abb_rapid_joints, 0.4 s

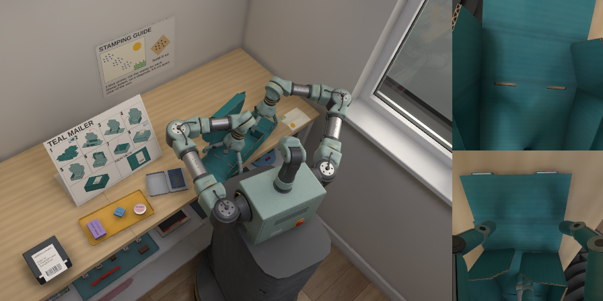R joints 104 49 -96 108 -106 101 33, 462 -214 890, -1 16 -99, -100 9 3, 101, tips 0 -58 147, 50 29 147, -52 30 147. L joints 97 8 -89 112 -125 127 122, 368 11 866, 0 22 -98, 46 87 20, 142, tips 0 108 128, 96 -55 128, -96 -55 128. Torso joints 227. Base. Camera -522 665 2360, 49 -36 -79, -46 -88 11
T_ROB_R: MoveAbsJ [103.8,48.9,-95.8,108.4,-106.3,101.5,32.9], vmax, fine, tool0;
T_ROB_R: g_MoveTo 101.4;
T_ROB_R: Set_thumb [0.0,-58.2,146.9];
T_ROB_R: Set_index [49.9,29.1,146.9];
T_ROB_R: Set_middle [-51.8,30.4,146.9];
T_ROB_L: MoveAbsJ [96.8,8.0,-88.8,111.8,-125.3,127.3,121.7], vmax, fine, tool0;
T_ROB_L: g_MoveTo 142.1;
T_ROB_L: Set_thumb [0.0,108.1,127.6];
T_ROB_L: Set_index [95.6,-55.1,128.5];
T_ROB_L: Set_middle [-95.6,-55.1,128.4];
Set_torso [226.8];
Set_base [0.0,0.0,0.0];

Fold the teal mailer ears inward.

T_ROB_R: MoveAbsJ [103.7,48.2,-95.2,110.1,-106.4,101.4,35.5], vmax, fine, tool0;
T_ROB_R: g_MoveTo 99.1;
T_ROB_R: Set_thumb [0.0,-57.5,146.5];
T_ROB_R: Set_index [49.5,29.0,146.4];
T_ROB_R: Set_middle [-49.0,26.9,147.0];
T_ROB_L: MoveAbsJ [96.8,6.2,-91.9,108.5,-124.0,128.9,119.4], vmax, fine, tool0;
T_ROB_L: Set_thumb [0.0,110.2,125.4];
T_ROB_L: Set_index [97.6,-57.1,126.5];
T_ROB_L: Set_middle [-76.7,-45.1,142.4];
Set_base [0.0,0.1,0.0];
